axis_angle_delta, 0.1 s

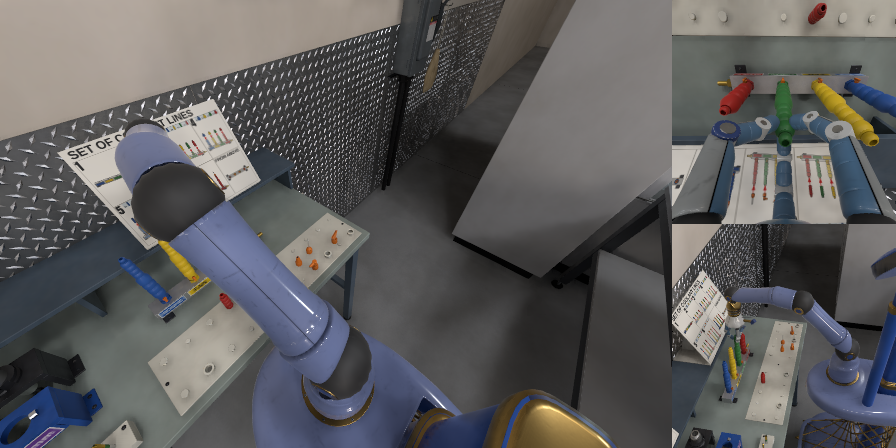R 593 -21 225, 2 2 -100, 49 87 3, 15, tips 0 -14 144, 14 8 145, -15 9 145. Base. Camera -12 90 730, 43 -52 -74, -77 -64 0

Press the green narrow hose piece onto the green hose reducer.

position: 0.1 0.1 -1.3; rotation: -0.03 1.00 -0.02 0.6; gripper: 1.6; thumb: 0.0 2.4 -1.5; index: -3.1 -1.8 -2.5; middle: 3.2 -1.8 -2.5
base: 0.0 0.0 0.0
